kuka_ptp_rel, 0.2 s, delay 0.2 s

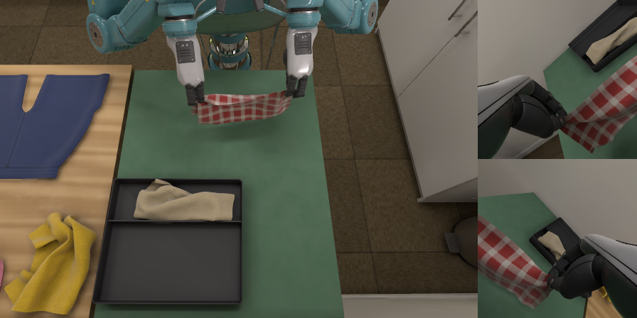R joints 28 16 -44 138 -1 -113 45, 396 -98 158, 3 0 -100, 100 1 3, 0, tips 16 44 122, 20 56 125, 4 53 124. L joints 28 19 -42 139 0 -113 46, 395 114 158, 3 0 -100, -100 -1 -3, 0, tips 14 -47 122, 21 -57 126, 4 -54 124. Torso joints 289. Base. Camera 782 -47 699, -38 4 -93, 10 100 1

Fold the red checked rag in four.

L: PTP_REL {A1 0.10, A2 -0.08, A3 0.00, A4 -0.03, A5 0.02, A6 -0.10, A7 -0.03}
